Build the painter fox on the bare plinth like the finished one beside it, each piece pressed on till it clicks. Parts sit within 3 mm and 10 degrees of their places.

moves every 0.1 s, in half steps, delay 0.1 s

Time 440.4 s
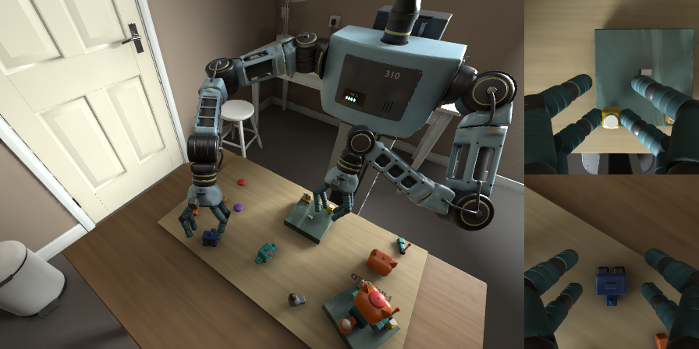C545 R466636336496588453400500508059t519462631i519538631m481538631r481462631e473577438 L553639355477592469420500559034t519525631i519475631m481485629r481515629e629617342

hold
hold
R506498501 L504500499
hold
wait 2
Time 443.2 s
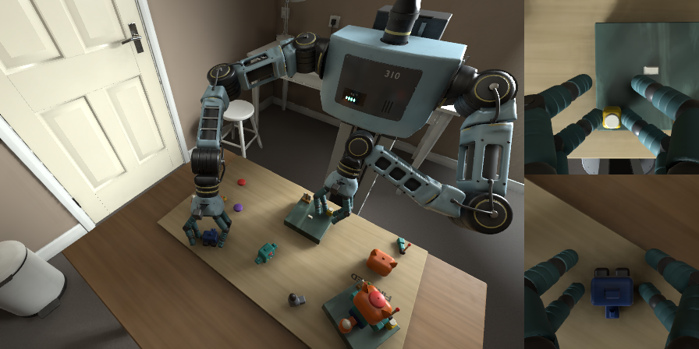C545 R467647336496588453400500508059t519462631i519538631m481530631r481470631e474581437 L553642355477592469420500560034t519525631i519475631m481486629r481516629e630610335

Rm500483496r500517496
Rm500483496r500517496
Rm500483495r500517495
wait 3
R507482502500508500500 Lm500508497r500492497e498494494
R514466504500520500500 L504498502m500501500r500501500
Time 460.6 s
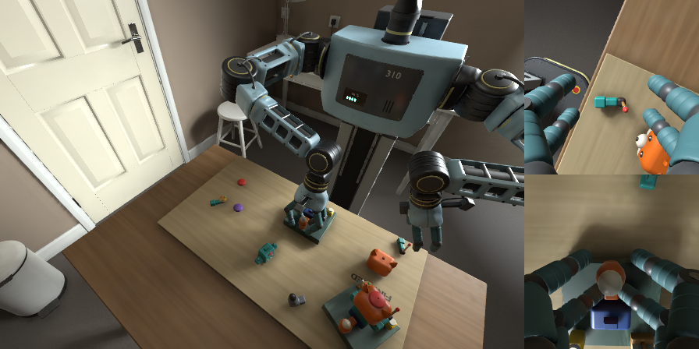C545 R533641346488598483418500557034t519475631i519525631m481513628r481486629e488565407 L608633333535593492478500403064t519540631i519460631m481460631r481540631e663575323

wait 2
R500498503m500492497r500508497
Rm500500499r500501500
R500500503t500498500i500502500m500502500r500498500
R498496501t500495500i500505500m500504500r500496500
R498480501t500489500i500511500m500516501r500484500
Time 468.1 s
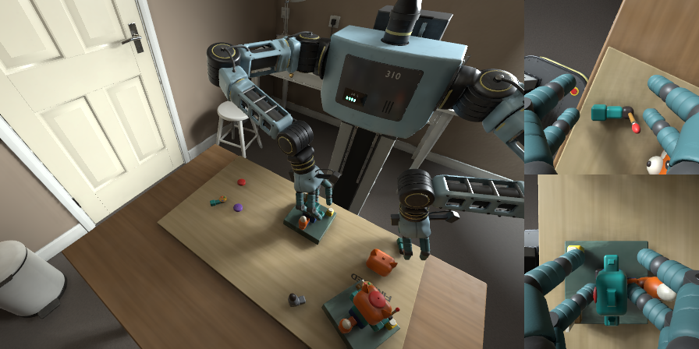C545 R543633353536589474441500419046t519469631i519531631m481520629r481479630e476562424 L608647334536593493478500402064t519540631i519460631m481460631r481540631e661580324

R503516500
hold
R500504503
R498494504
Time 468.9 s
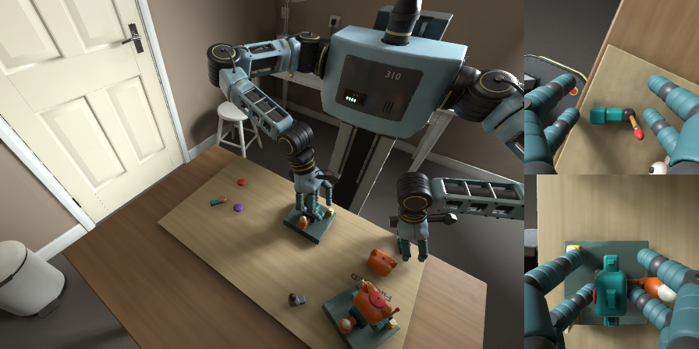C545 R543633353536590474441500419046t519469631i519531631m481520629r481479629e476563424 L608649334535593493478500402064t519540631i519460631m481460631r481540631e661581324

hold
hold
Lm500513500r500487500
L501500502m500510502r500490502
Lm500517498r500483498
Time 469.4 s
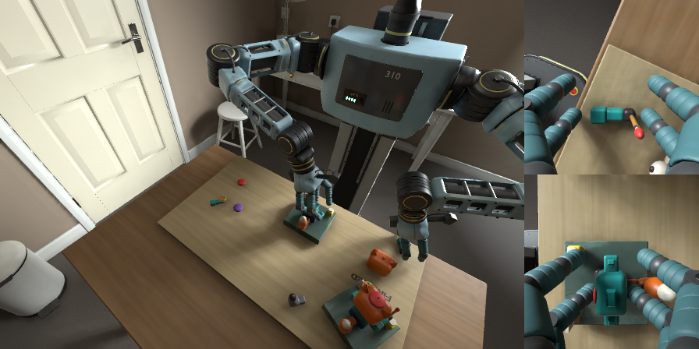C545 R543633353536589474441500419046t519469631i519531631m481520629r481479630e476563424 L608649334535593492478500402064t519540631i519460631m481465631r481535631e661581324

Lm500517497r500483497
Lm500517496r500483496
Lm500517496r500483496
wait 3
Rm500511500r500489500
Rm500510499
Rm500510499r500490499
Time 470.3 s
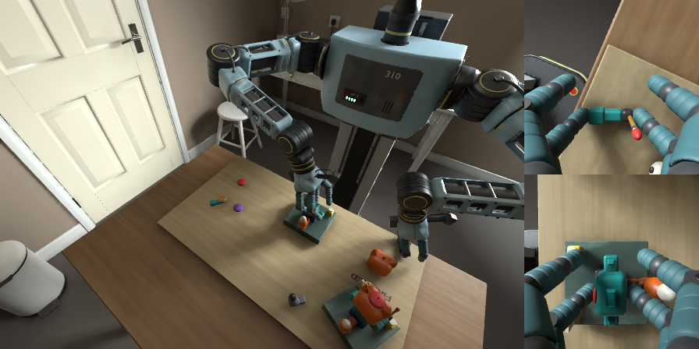C545 R543632353536589474441500419046t519469631i519531631m481521629r481478630e476563424 L608649334535593492478500402064t519540631i519460631m481471631r481529631e661581324

Rm500507500r500494500
Rm500501502r500500501
Rm500499502r500503501
R500500503m500497501r500503501
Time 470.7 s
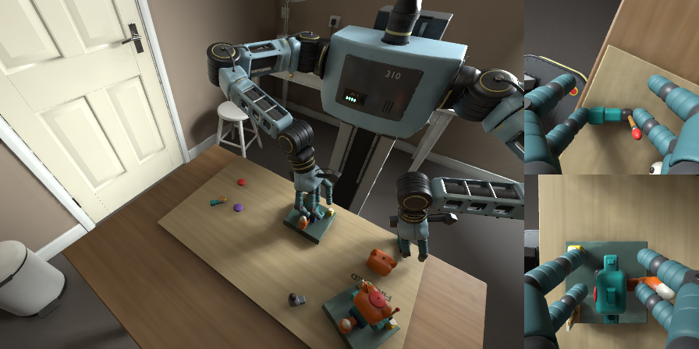C545 R543632353536590474441500419046t519469631i519531631m481531629r481468630e476562424 L608649334535593492478500402064t519540631i519460631m481471631r481529631e661581324

Rm500498501r500502501
hold
hold
R500502503t500503500i500495500m500496500r500504500 L498480501500512500500
R500504503t500513497i500480495m500481495r500519495 L493460501500526500500
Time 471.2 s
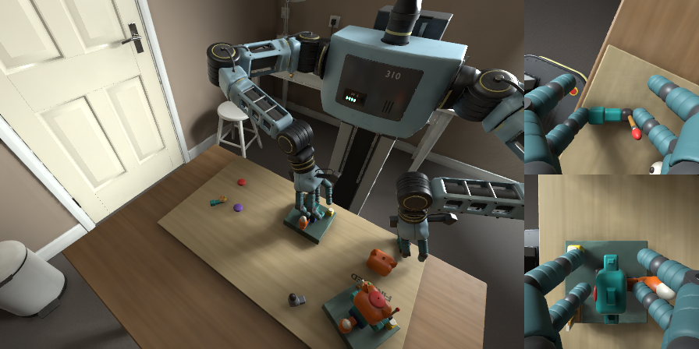C545 R543632353536590474441500419046t519469631i519531631m481529631r481471631e476562424 L608649334535593492478500402064t519540631i519460631m481471631r481529631e661581324

Rt500504500i500493499m500493499r500507499 L480442501500552500500
R501498502t500514497i500480494m500482494r500518494 L463434502498574501500
R501482502t500496501i500508502m500507501r500494501 L443436500500594500500e458480480
R497466503t500495501m500509501r500492501 L426442498500604500500e448478478
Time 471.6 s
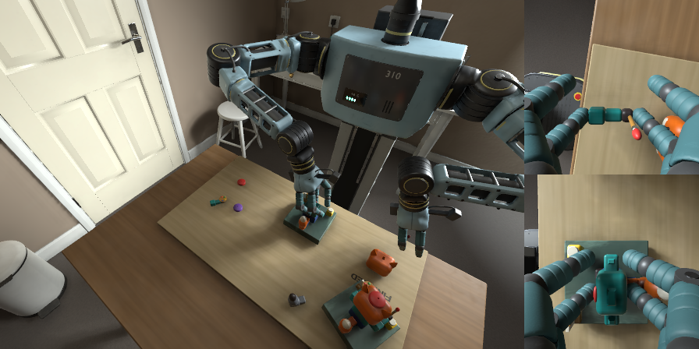C545 R543632353536590474441500419018t519481629i519515628m481521630r481479630e476563424 L604640334530593482449500414064t519540631i519460631m481471631r481529631e660579323

R484456506498504501500m500509502r500491502 L415452497500608500500e444478479
R466460512500506500500t500497501m500504501r500496501 L411460498500608500500
R436470519501512502500m500499500r500500501 L408466501500608500500
R404480525501518502500r500502499 L410470504498608501500
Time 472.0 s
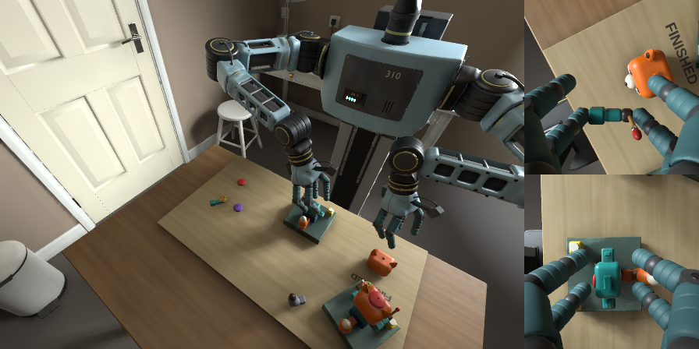C545 R539626354535590473439500421038t519473631i519527631m481529631r481471631e475560427 L589632333514594468408500461064t519540631i519460631m481471631r481529631e651575319

R378490530503526503500r500501500 L414474509498610501500
R363500535503532503500e479502597 L421478513498610501500
R357506537503534503500e486502594 L429480517501610502500
R356512538501538502500e492504592 L438482522501610502500
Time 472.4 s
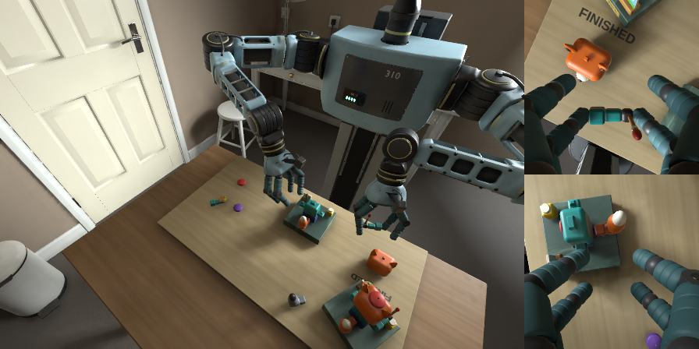C545 R519625358530590469428500431038t519473631i519527631m481527631r481472631e471560441 L574628334492593465403501523064t519540631i519460631m481471631r481529631e646572317

R356518538501538502500 L446482526501610502500
R354524537501540502500 L454484535500610503500
R357530537500538500500 L462484542500610503500
R361536536500536500500 L468486547501608502500e514488501
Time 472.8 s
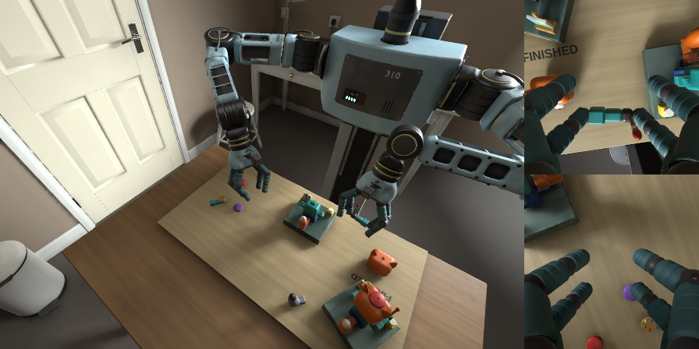C545 R491628365522590463413500451038t519473631i519527631m481527631r481472631e470562460 L563624340471593479443501582064t519540631i519460631m481471631r481529631e647569317

R375540533498530501500 L471488550501608502500e506488501
R393542528498524501500 L467492551501608502500e490488498
R424542521498516501500 L456494547501610502500
R453538512500510500500 L445498543503606500500
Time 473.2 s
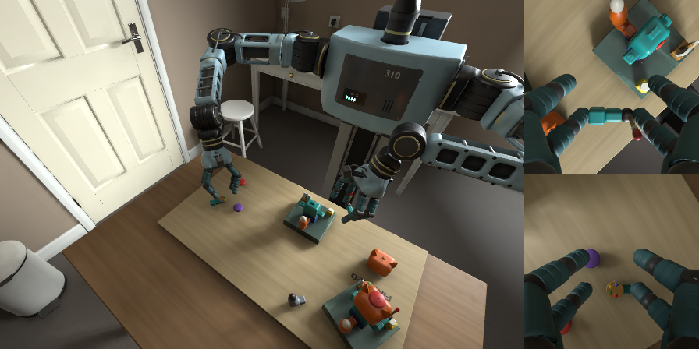C545 R472635370516590459407501464038t519473631i519527631m481527631r481472631e471564465 L557623349465594500503501600064t519540631i519460631m481471631r481529631e646567317

R478526508 L440502537503596500500
L441510533504582502500
L458518524503562503500
L474524516501540502500
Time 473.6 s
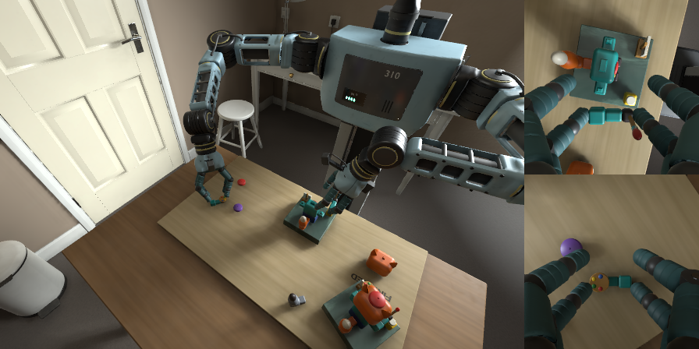C545 R469639370516590459406501466038t519473631i519527631m481527631r481472631e471565465 L547624354470594518551500586064t519540631i519460631m481471631r481529631e635569316

L491520508500520503500
hold
hold
L503500500500500500500
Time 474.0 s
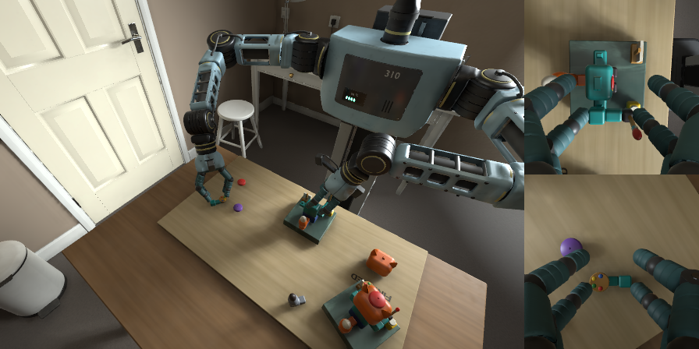C545 R469639371515590459406501466038t519473631i519527631m481527631r481472631e471565465 L546627355471593521559500581064t519540631i519460631m481471631r481529631e633570316

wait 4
R504498499 L504498499
hold
R504498499
hold
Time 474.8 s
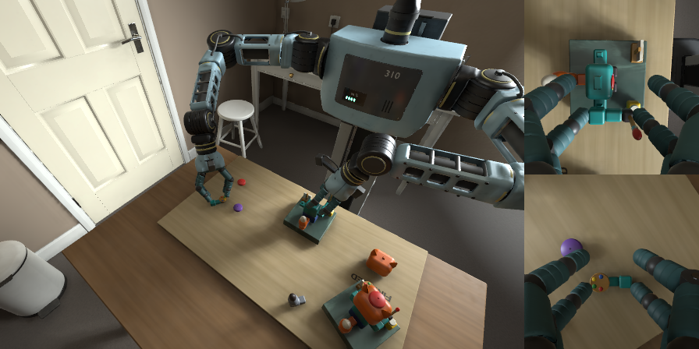C545 R469639370515590459406501466038t519473631i519527631m481527631r481472631e471565465 L546627355471593521559500581064t519540631i519460631m481471631r481529631e633570316

hold
R503498500
hold
Rt500488500i500512500m500512500r500489500 L501502502
R503500500t500483500i500517500m500518500r500483500 L499504506498502501500
R503502500i500515500 L498508507
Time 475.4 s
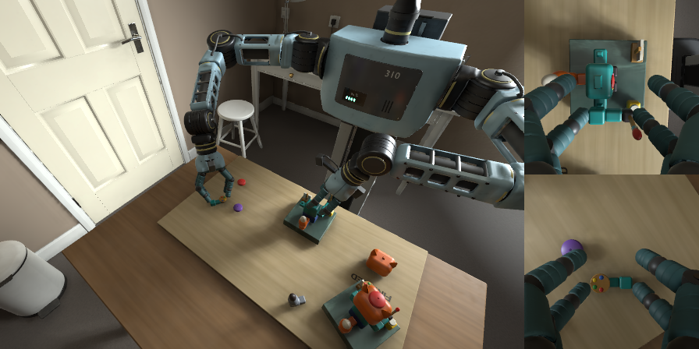C545 R469639370515590459406501466050t519466631i519532631m481532631r481468632e471565465 L546627355471593521559500581064t519540631i519460631m481471631r481529631e633570316

R503504500m500509500 L499508506
R503510500 L500510503
R503520500t500499500 L501510502
R504530502 L503512500
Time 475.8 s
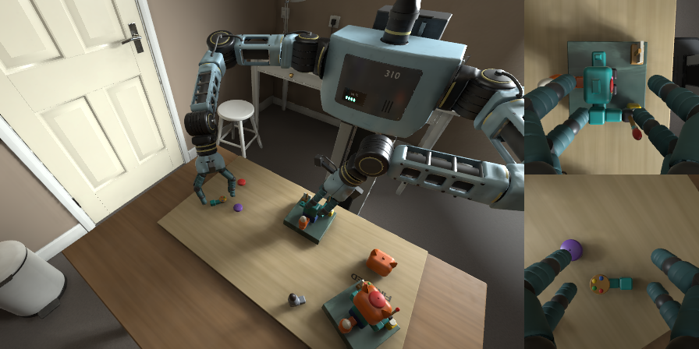C545 R469640370515590459406501466072t519456631i519544631m481544631r481456632e471565465 L545629356471593521559501581064t519540631i519460631m481471631r481529631e632571316

R504538502500500503500 L503514500
R503538500 L501516502
R503534500 L501516502
R503524500 L501514502
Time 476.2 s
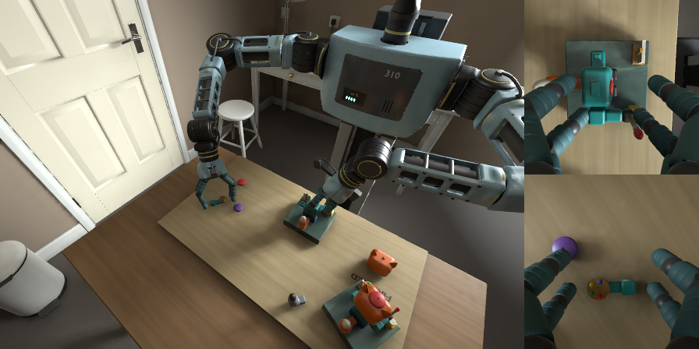C545 R469646370515590459406500466072t519456631i519544631m481544631r481456632e471567463 L545631356471593521559501581064t519540631i519460631m481471631r481529631e632572317

hold
L503506500
L503498500
L504494499
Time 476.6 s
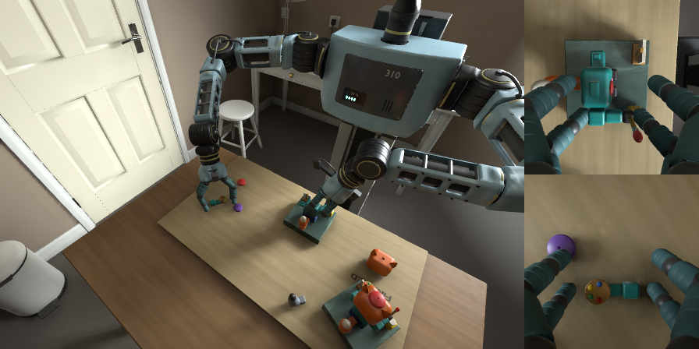C545 R470649370515590459406500466072t519456631i519544631m481544631r481456632e471568462 L545631356471593520559501581064t519540631i519460631m481471631r481529631e632572317

L504492499
L504492499
hold
hold
hold
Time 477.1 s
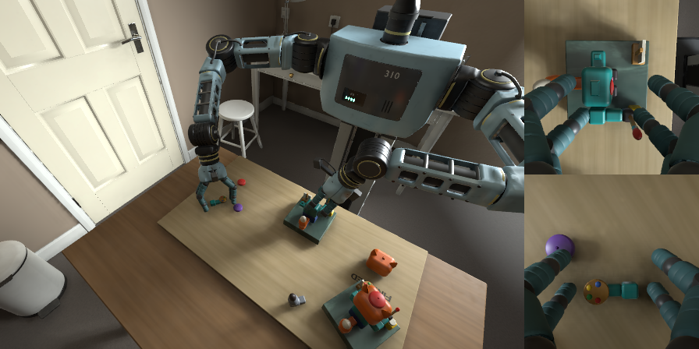C545 R469649370515590459406500466072t519456631i519544631m481544631r481456632e471568462 L545630356471593521559501581064t519540631i519460631m481471631r481530631e632572316

Rm500483500r500516500
Rm500487501r500514501
Rm500483499r500518499
Rm500483497r500517497
Rm500483497r500517497
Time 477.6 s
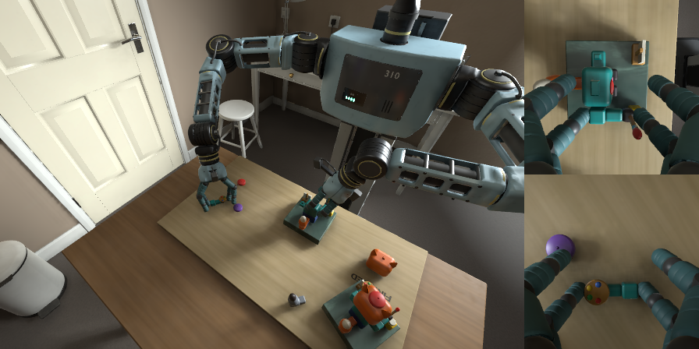C545 R469649370515590459406500466072t519456631i519544631m481534632r481467632e471568462 L545630356471593521559501581064t519540631i519460631m481471631r481530631e632572317

Rr500517497
Rr500517496
hold
hold
R508480501500498500500m500485497 L503496500m500508498r500491498
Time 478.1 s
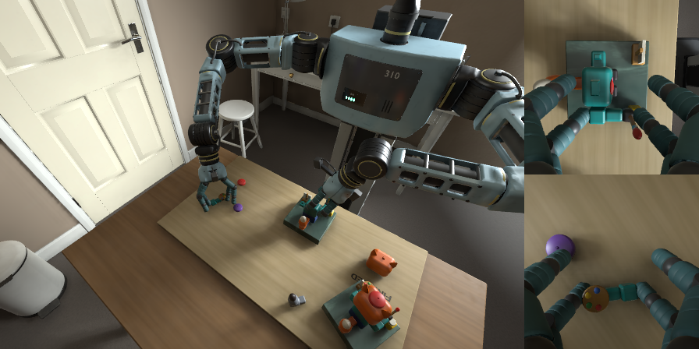C545 R469649370515590459406500466072t519456631i519544631m481531632r481471631e471568462 L545630356471593521559501581064t519540631i519460631m481471631r481530631e632572317

R517460499500496500500 L503498500m500499500r500499500
R547440495500490503500 Lt500502500i500498500m500498500r500502500
R580432491498482504500e498476504 L504496499500498500500t500505500i500495500m500496500r500504500
R612434486496474508500 L504478499500494500500t500509500i500491500m500485500r500515499
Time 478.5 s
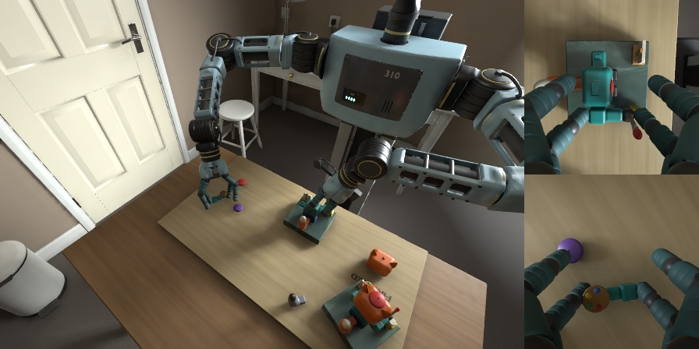C545 R472644370515590459407499464072t519456631i519544631m481532632r481472631e471567464 L545630356471593521559501581065t519541631i519460631m481470631r481531632e632572317

R632440485496466508500 L508456494500486497500t500504500i500495500m500484500r500515499
R645448485495462509500 L521436478498468494500i500498500m500488500r500511500
R649454484494458508500 L537426457497446490500
R652460484494458508500 L559438433495422488500r500501500e563454498
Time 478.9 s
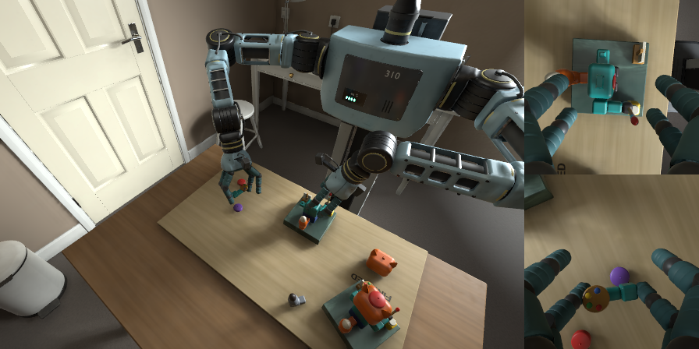C545 R492633367517590460414494449072t519456631i519544631m481532632r481472631e471563462 L546624354470594518553500585077t519547631i519453631m481455631r481545631e634569316

R654468485494458508500e497484427 L577456414494404489500
R651474485492460506500e503484415 L588480405495394494500
R645478485494464505500e505486411 L591498402493390498500
R629486487494472502500e512490410 L594518403494390505500
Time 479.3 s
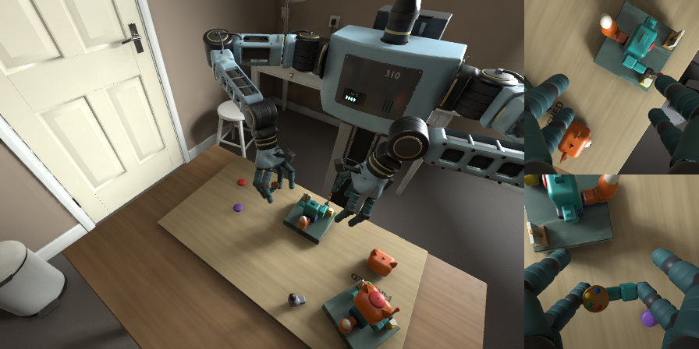C545 R517628364522590461430487430072t519456631i519544631m481531632r481472631e470561451 L557616341471596501505501600077t519546631i519453631m481454631r481546631e646563317

R608494489496480501500 L593532405492392509500
R575504493496486501500 L588552415493400514500
R544512497 L577564429491414515500
R521512501 L554566453493436514500
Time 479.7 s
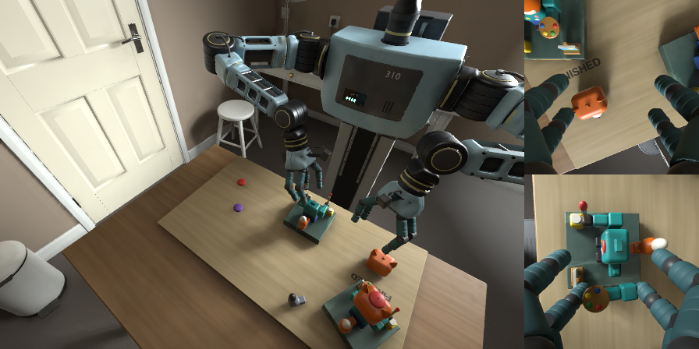C545 R537626362526589462440484421072t519456631i519544631m481531632r481472631e472559437 L572620324472594480446502584077t519546631i519453631m481454631r481546631e663564322

L532556473495458509500
L515538490497478505500
hold
hold
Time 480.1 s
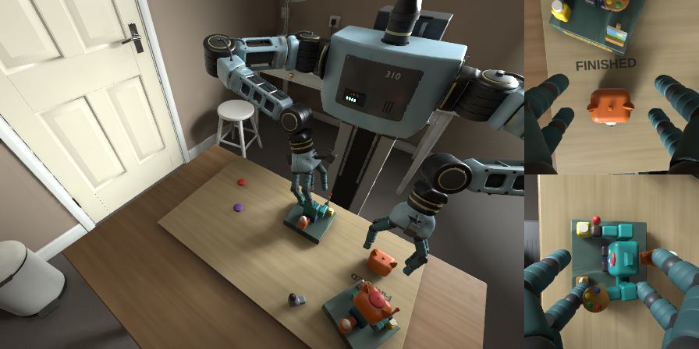C545 R539628362526589462441484421072t519456631i519544631m481531632r481472631e472560435 L580630317474591469423500564077t519546631i519453631m481454631r481546631e669568325

L503500503
hold
hold
hold
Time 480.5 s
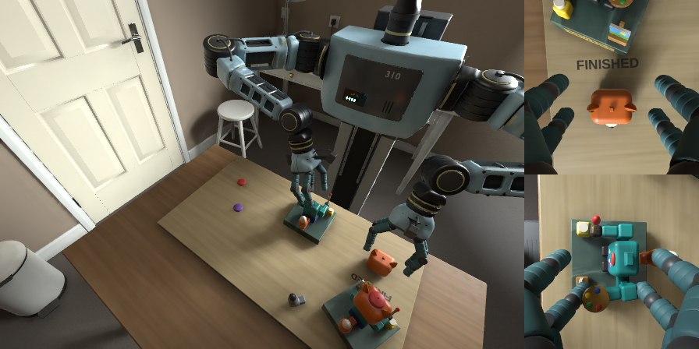C545 R539628362526589462441484421072t519456631i519544631m481531632r481472631e472560435 L580631318474591468422500563077t519546631i519453631m481454631r481546631e669568325

hold
R498500504 L498500501
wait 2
L500498503
hold
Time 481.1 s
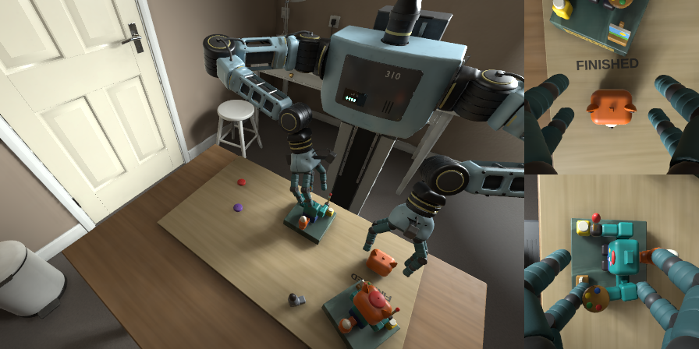C545 R539628362526589462441484421072t519456631i519544631m481531632r481472631e472560435 L580631318474591468422500563077t519546631i519453631m481454631r481546631e669568325

hold
R502502499498506501500 L503522503
R505502496498510501500 L503544503
R506504495497514503500 L503564503
R509504495496516501500 L501570502
R506506498 L503560503
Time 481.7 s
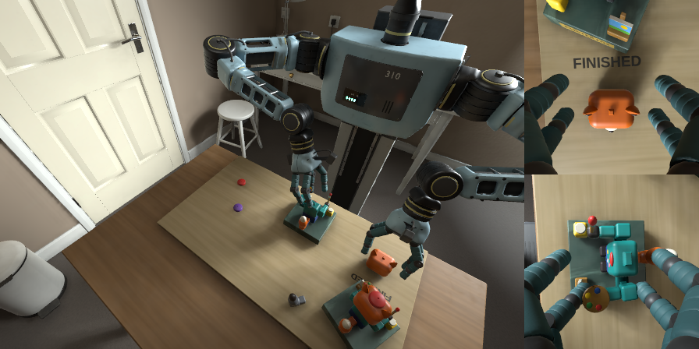C545 R539628361524589460438483424072t519456631i519544631m481531632r481472631e473560434 L580637318474591468422500563077t519546631i519453631m481454631r481546631e668570325

R504506499 L503544503
R501508502 L503526503500500500500
R501510502
R501514502
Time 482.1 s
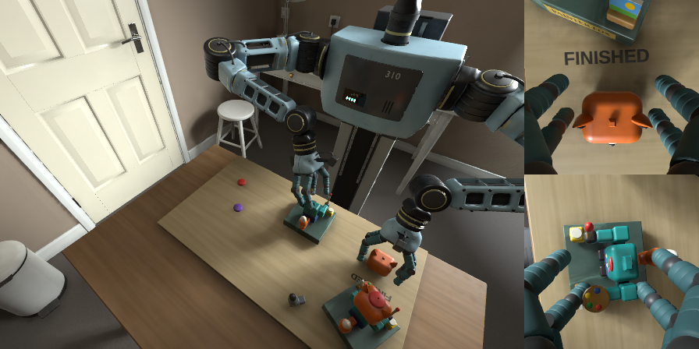C545 R540630361522588458434482427072t519456631i519544631m481531632r481472631e473562433 L580646318474591469422500563077t519546631i519453631m481454631r481546631e667573325

R500514500
R501514502
R501512502
hold
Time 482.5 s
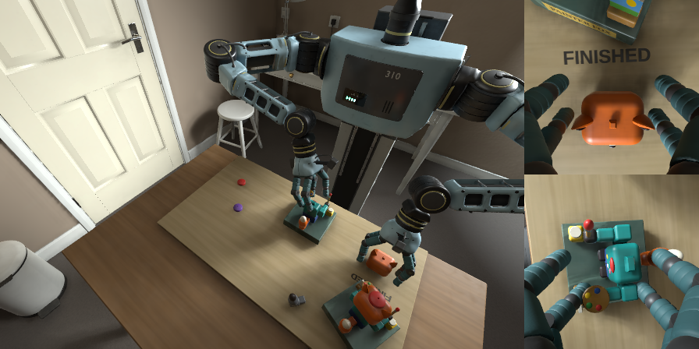C545 R540632360522588458434481427072t519456631i519544631m481532632r481472631e473563432 L580646318474591469422500563077t519546631i519453631m481454631r481546631e667574325

hold
R500500500
R498496501 L498498501
R498492501
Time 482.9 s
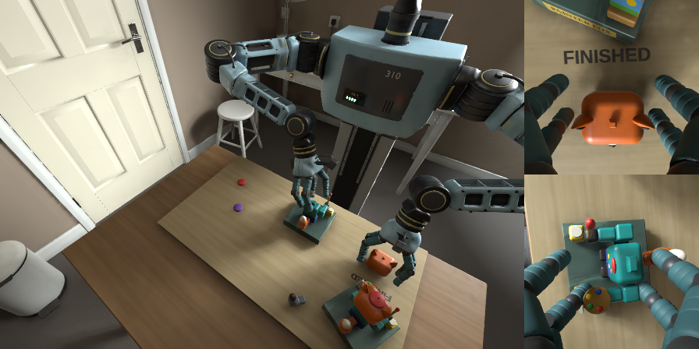C545 R540632361522588458434481427072t519456631i519544631m481532632r481473631e473563432 L580646318474591469422500563077t519546631i519453631m481454631r481546631e667574324

R498492501
hold
R500494503
hold
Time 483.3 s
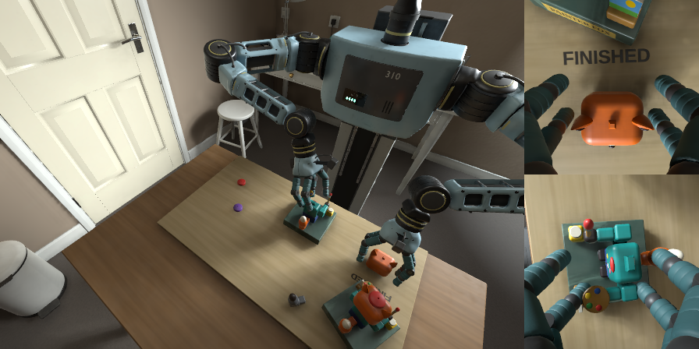C545 R540631360522588458434482427072t519456631i519544631m481532632r481472631e473563433 L580646318474591469422500563077t519546631i519453631m481454631r481546631e667574324

hold
Lm500516500r500484500
Lm500515501r500486501
Lm500518499r500482499
Lm500517498r500498500
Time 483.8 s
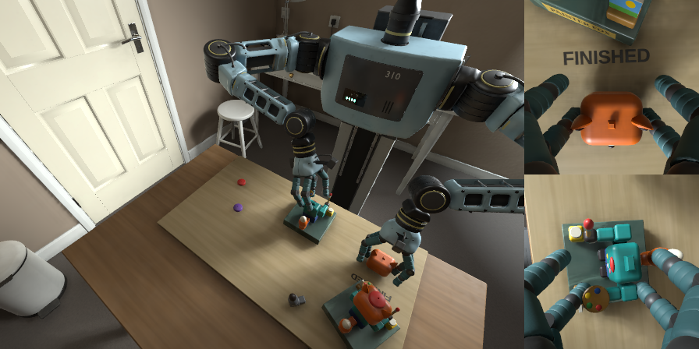C545 R540631360522588458434482427072t519456631i519544631m481532632r481472631e473563433 L580646318474591469422500563077t519546631i519453631m481464632r481536632e667574324

Lm500517497r500486499
hold
Lm500513498r500483499
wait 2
R500498503m500492499r500508499
Rm500500499r500501500 L501496502
